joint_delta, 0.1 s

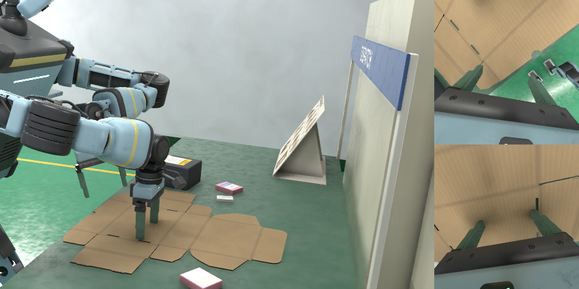R joints 109 16 -104 87 -96 74 -108, 509 -47 15, 2 0 -100, 1 -100 0, 100. L joints 108 25 -104 135 58 -91 57, 342 77 54, 29 3 -96, -79 -56 -26, 98. Torso joints 418. Base. Camera 879 -1244 552, -17 96 -24, 98 19 9

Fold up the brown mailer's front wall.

R489499495496501495497501 L484484471483463511470502 B500500500
